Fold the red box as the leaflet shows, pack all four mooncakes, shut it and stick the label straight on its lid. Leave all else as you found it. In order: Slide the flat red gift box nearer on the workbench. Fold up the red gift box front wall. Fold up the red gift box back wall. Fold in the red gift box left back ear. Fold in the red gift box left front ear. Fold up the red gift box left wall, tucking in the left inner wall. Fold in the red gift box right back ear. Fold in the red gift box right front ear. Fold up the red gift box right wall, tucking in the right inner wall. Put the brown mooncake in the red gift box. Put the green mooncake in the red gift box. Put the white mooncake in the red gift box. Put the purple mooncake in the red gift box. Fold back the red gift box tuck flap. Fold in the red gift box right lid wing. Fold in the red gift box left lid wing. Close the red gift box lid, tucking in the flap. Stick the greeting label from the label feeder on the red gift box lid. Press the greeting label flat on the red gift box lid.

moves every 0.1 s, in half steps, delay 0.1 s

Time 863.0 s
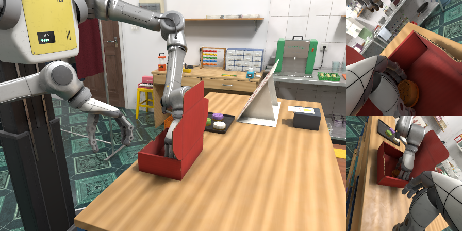C521 R454587424509598485586500552071t511507634i525595636m506594635r489595631e352543375 L503623460516598494540499592068t512491634i525407635m507407635r488407631e499512548

L497436503
L491414505
L483414528500498500500t500501500i500498500m500498500r500498500
L473434567
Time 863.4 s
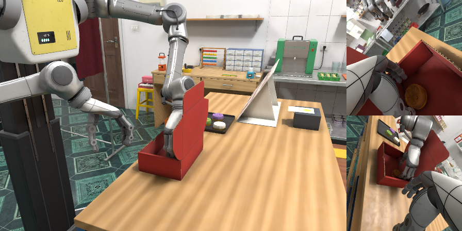C521 R454587424509598485586500552071t511507634i525595636m506594635r489595631e352543375 L502611460517598493540499592068t512491634i525407635m507407635r488407631e501502550

L474456598500496500500t500501500
R499498506500500500500 L485474614499496502500t500501500
L496486618501496503500
L504492615501496503500
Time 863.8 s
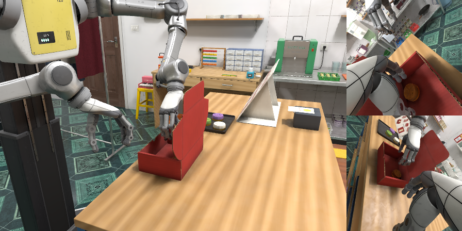C521 R454587424509598485586500552071t511507634i525595636m506594635r489595631e352543375 L498600477518598494538499593071t512492634i525405635m507405635r488405631e502497572

L510496611501496503500
L515498609502496501500
L519498605502496501500
R497498501 L525500603500496500500
